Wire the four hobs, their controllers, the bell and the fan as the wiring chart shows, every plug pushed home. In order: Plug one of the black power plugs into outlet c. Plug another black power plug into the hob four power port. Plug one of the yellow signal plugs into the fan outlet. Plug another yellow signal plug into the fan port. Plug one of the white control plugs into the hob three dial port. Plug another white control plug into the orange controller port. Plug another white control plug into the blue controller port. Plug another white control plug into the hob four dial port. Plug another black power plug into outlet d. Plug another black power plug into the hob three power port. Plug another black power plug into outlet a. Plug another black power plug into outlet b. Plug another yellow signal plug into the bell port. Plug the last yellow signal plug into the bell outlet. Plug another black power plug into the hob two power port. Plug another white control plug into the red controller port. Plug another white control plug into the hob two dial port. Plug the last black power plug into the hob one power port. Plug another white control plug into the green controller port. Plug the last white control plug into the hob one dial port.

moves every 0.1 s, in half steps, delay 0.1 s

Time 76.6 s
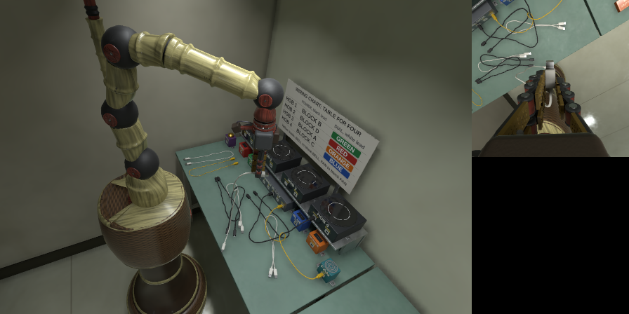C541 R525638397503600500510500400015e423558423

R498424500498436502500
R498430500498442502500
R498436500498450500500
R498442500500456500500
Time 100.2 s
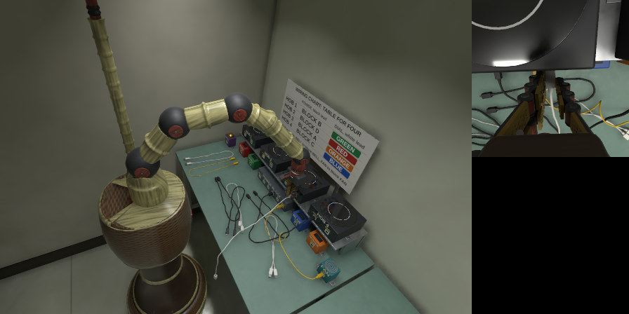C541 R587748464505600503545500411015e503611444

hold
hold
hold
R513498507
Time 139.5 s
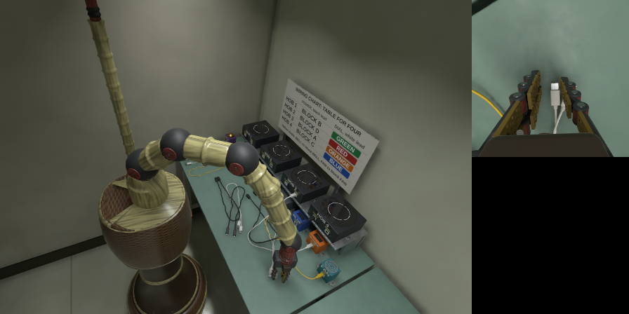C541 R565784371500600495400500496030e508627393

R492508505
R486500507
R483500515
R482500523
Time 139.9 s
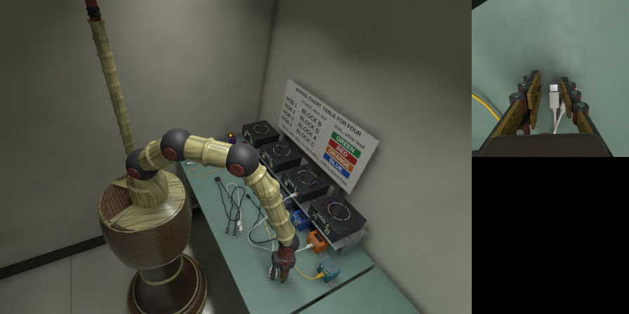C541 R564786372501600495400501496030e508628393

R486500529
R490500531
R494500532
R496500530
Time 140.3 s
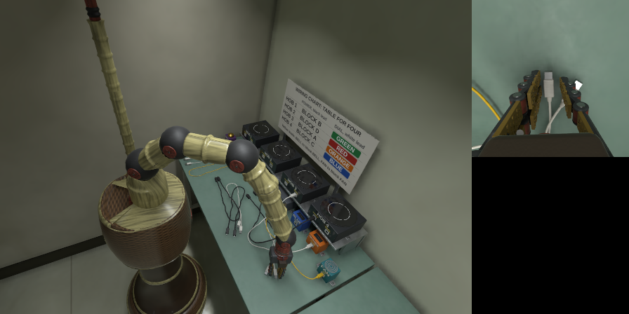C541 R562786378501600495400501496030e508627397

R497500520
hold
Re520506499
hold
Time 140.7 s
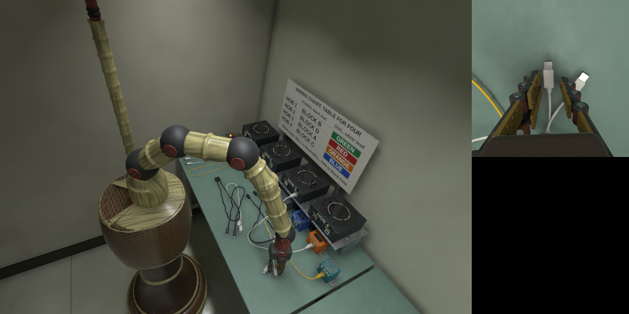C541 R562786381501600495400501496030e509626398

hold
R496500500500500502470
hold
hold
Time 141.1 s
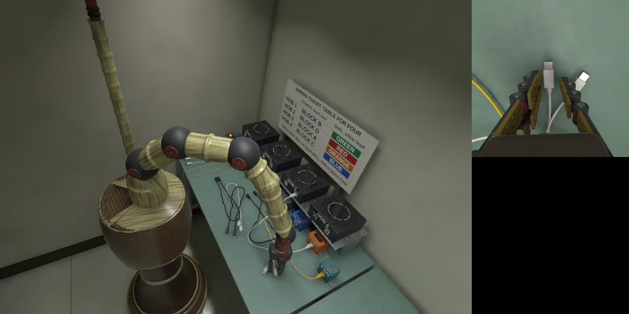C541 R562786381500600495400500496030e510626398

hold
hold
hold
hold
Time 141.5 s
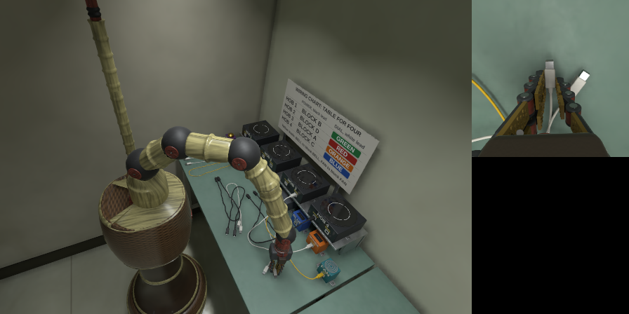C541 R562786381500600495400500496016e510626398

hold
R498496500
R498480500
R498456500
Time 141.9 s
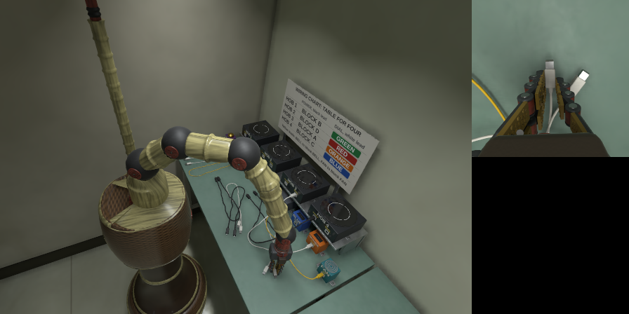C541 R561785381500600495400499495015e509625398

R504422498500498498500
R506396496500494500500
R511380491500480500500
R517374487500466502500
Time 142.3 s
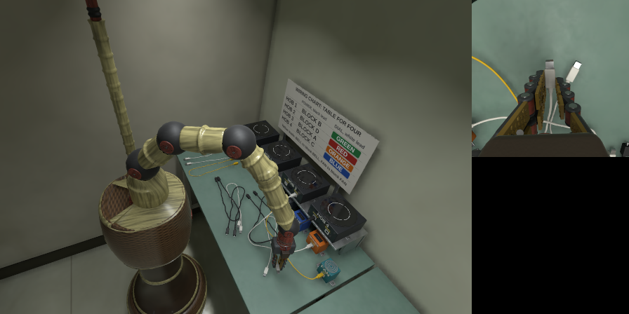C541 R563766380501600495401501489015e502611400

R519376485502450502500
R521378486502440502500
R519384487502432502500
R519386489500426502500
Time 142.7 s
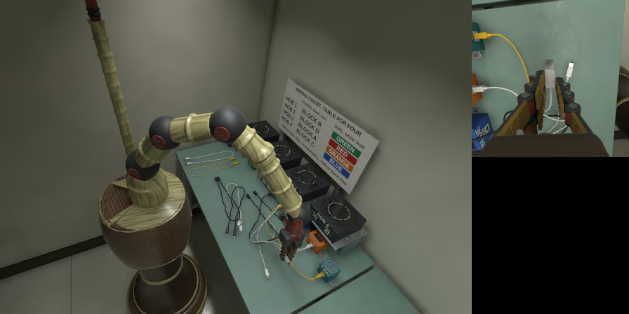C541 R568741377503600497414501450015e494598401

R515390489500422502500
R513388491500420504500
R506390494502420504500
R502392498502420504500
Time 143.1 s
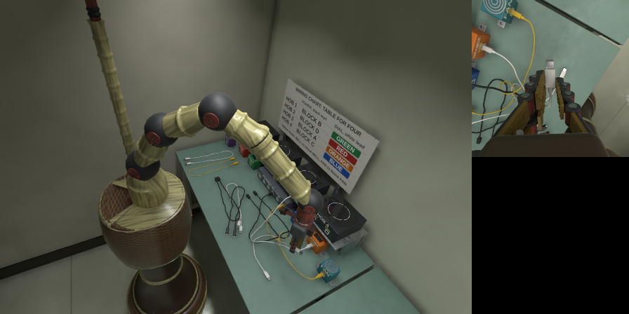C541 R571719375502600499456500410015e486589402

R500390500500422502500
R500386502500424502500
R498382502500428502500
R496382502500432504500
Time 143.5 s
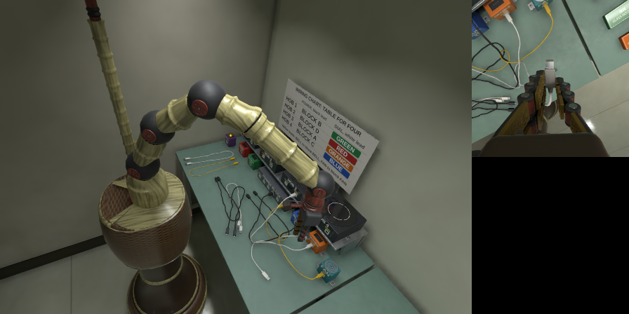C541 R571696375501600500510500400015e479581404

R498374500498444502500
R498370500498456502500
R498368502500474502500
R498366502500488500500
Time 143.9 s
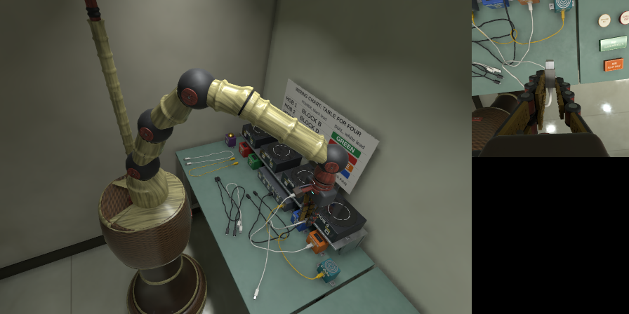C541 R571673374500600500540500408015e474576405

R498366502
R496366502
R496372502500500498500
R498380502
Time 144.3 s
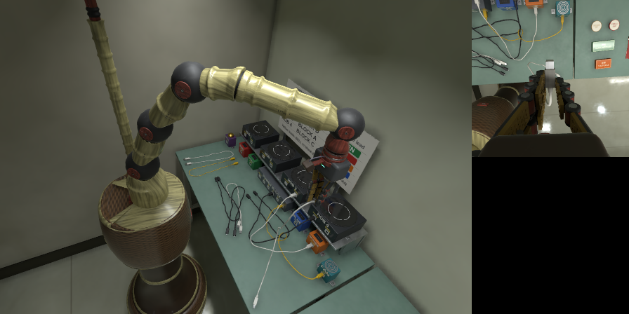C541 R571642375501600500543499410015e469572407

R498394502498502496500
R498408502498502496500
R496418502498500494500
R496424502498500494500
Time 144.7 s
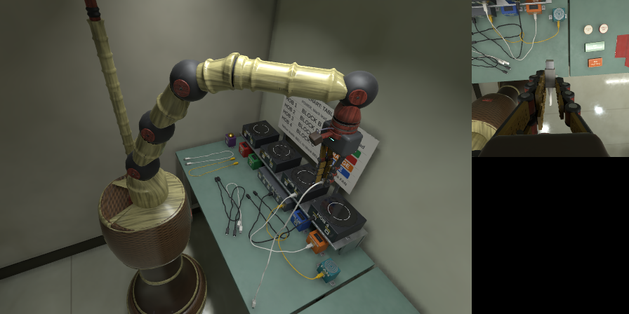C541 R571624375504600499543497410015e469572407

R496426500497500492500
R496426502497500492500
R498424502497500490500
R498422502497500490500
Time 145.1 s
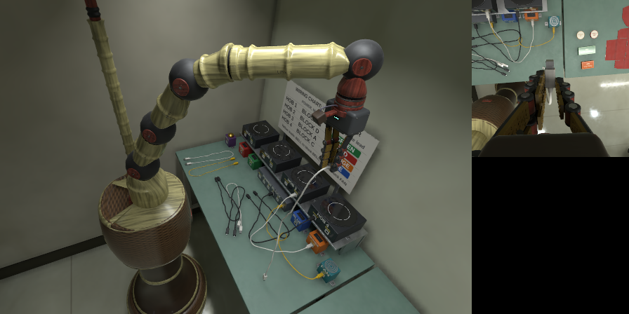C541 R571609374510599497543493410015e468571407

R496414502497500486500
R496406500495502484500
R494406500495502484500
R496418502495500486500
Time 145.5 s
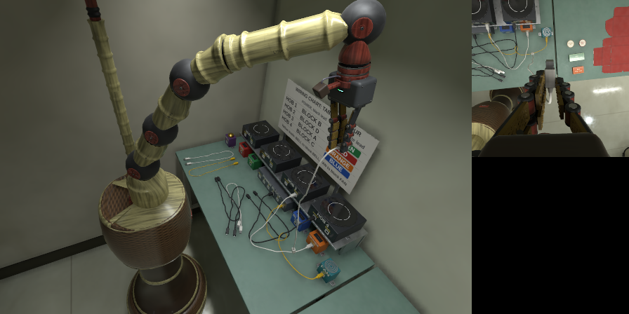C541 R571588374521598494541485410015e469571407

R498438502495500488500
R498458502497500492500
R496476502
hold
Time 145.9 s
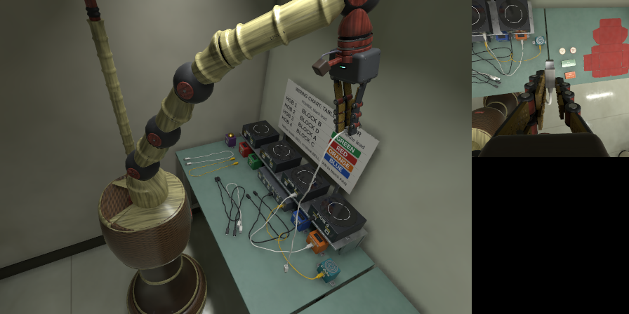C541 R572579374527596492540481410015e472573406

hold
hold
hold
hold
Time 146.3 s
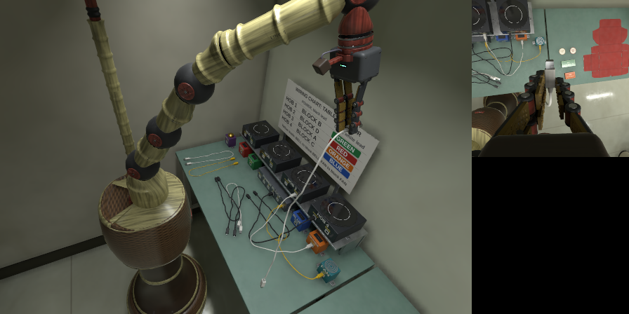C541 R572579374526596492540481410015e472573406

hold
R494498504
hold
R492498503
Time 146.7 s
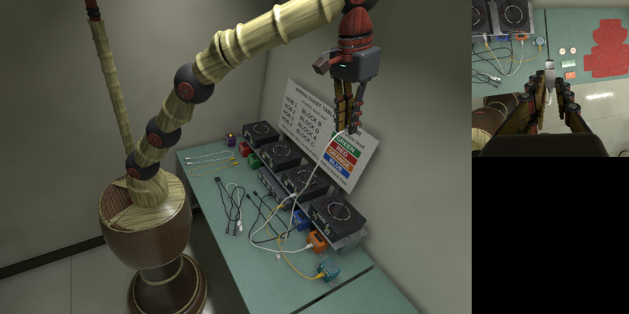C541 R572579374526596492540481410015e472573406

hold
hold
hold
hold
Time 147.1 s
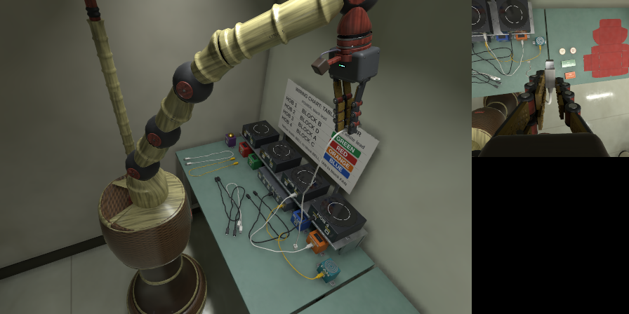C541 R571579374526596492540481410015e471573406

hold
hold
hold
hold
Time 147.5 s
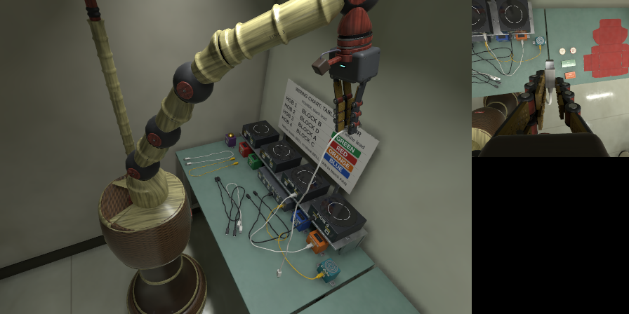C541 R571579374526596492540481410015e471573406

hold
hold
hold
hold
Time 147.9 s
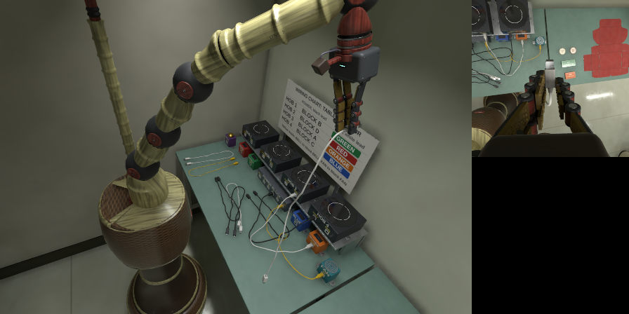C541 R571579374526596492540481410015e471573406

hold
hold
hold
hold
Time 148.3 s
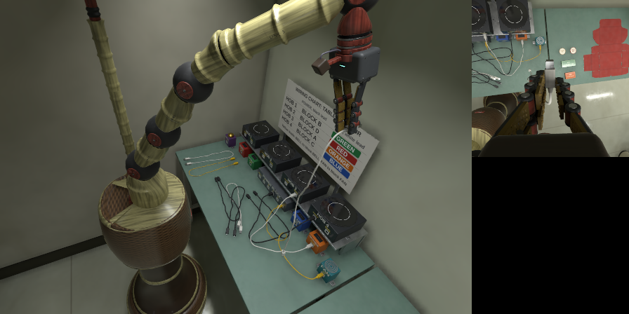C541 R571579374526596492540481410015e471573406

hold
hold
hold
hold
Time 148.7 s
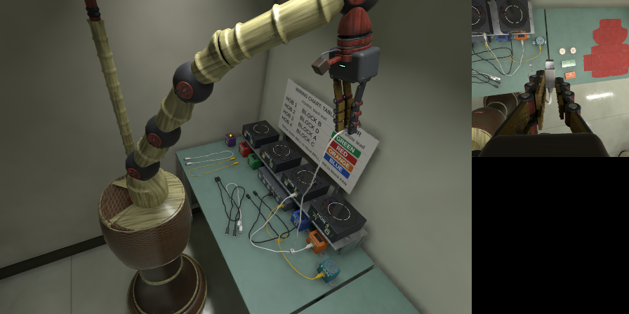C541 R571579374526596492540481410015e471573406

hold
hold
hold
hold
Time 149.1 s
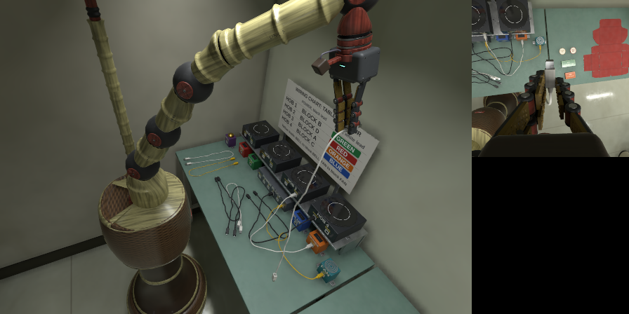C541 R571579374526596492540481410015e471573406

hold
hold
hold
hold
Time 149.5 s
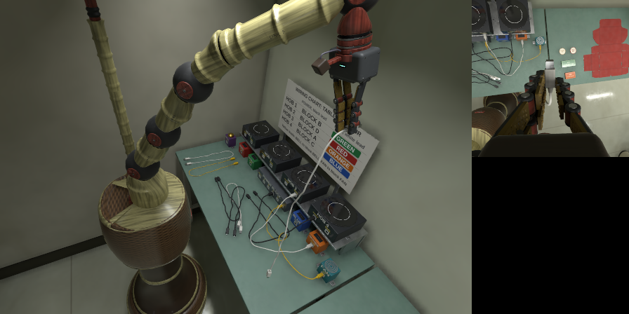C541 R571579374526596492540481410015e471573406

hold
hold
hold
hold
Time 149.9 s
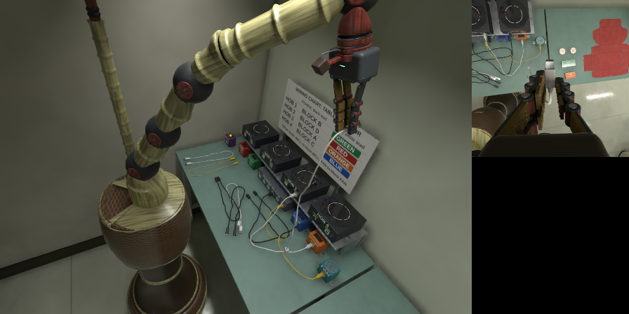C541 R571579374526596492540481410015e471573406

hold
hold
hold
hold
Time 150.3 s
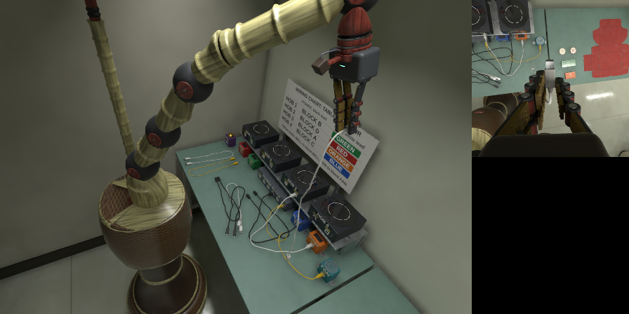C541 R571579374526596492540481410015e471573406

hold
hold
hold
hold
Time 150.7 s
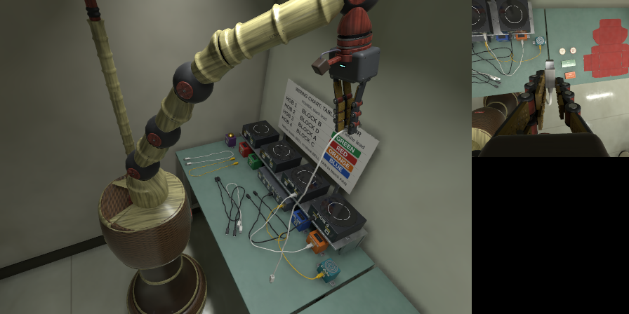C541 R571579374526596492540481410015e471573406

hold
hold
hold
hold
